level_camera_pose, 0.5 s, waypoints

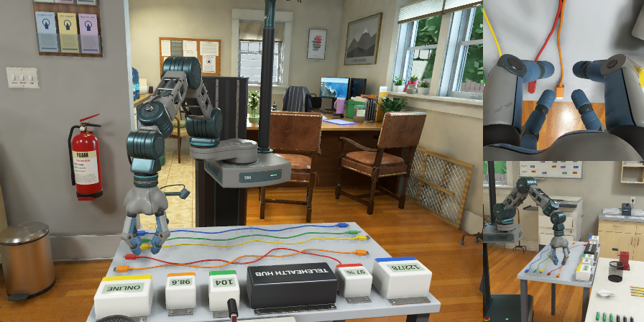R -234 437 772, -2 100 -7, -51 -7 -85, 41, tips 0 -30 157, 30 0 157, 0 30 158, -30 0 157. Base. Camera 509, 1 26 97, 100 -3 0
R442609443498600493449493415041t500500500i500500500m500500500r500500500 B500500500

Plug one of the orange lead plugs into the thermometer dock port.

R434616442500600500438499421041i499500500
